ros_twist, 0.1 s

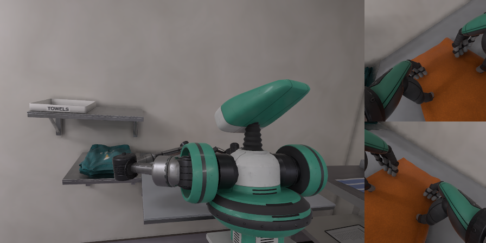R 513 -63 849, 4 19 -98, 100 -1 4, 56, tips 15 12 125, 21 82 125, 4 83 125, -13 83 121, -28 85 109. L 524 75 853, 3 -21 -98, -99 12 -6, 54, tips 15 -13 124, 21 -81 125, 4 -82 125, -13 -83 122, -27 -85 109. Base. Camera -509 410 1354, 95 -24 -19, -22 -97 9

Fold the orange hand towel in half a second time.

right_twist: {linear: {x: 0.000, y: 0.000, z: 0.000}, angular: {x: 0.00, y: 0.00, z: 0.00}}
right_gripper: {position: 0.056}
right_thumb: {thumb_x: 0.000, thumb_y: 0.000, thumb_z: 0.000}
right_index: {index_x: 0.000, index_y: 0.000, index_z: 0.000}
right_middle: {middle_x: 0.000, middle_y: 0.000, middle_z: 0.000}
right_ring: {ring_x: 0.000, ring_y: 0.000, ring_z: 0.000}
right_little: {little_x: 0.000, little_y: 0.000, little_z: 0.000}
left_twist: {linear: {x: -0.002, y: 0.002, z: -0.005}, angular: {x: 0.00, y: 0.00, z: 0.00}}
left_gripper: {position: 0.055}
left_thumb: {thumb_x: 0.000, thumb_y: 0.000, thumb_z: 0.000}
left_index: {index_x: 0.000, index_y: 0.000, index_z: 0.000}
left_middle: {middle_x: 0.000, middle_y: 0.000, middle_z: 0.000}
left_ring: {ring_x: 0.000, ring_y: 0.000, ring_z: 0.000}
left_little: {little_x: 0.000, little_y: 0.000, little_z: 0.000}
cmd_vel: {linear: {x: 0.000, y: 0.000}, angular: {z: 0.00}}
